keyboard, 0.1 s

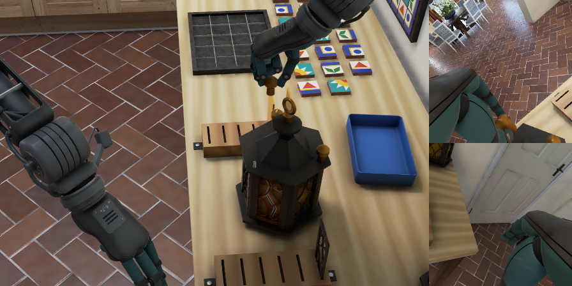R -125 747 511, 1 100 0, 77 -1 -63, 96, tips 15 -12 123, 21 106 124, 4 106 125, -13 107 122. L 106 645 844, 0 100 -1, 100 0 -7, 10, tips 16 -30 124, 16 -64 125, 7 -45 63, -10 -43 56. Base. Camera 1752, 0 69 72, 100 0 0

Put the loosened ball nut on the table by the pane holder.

L> d12 f14 w14 q1 x10
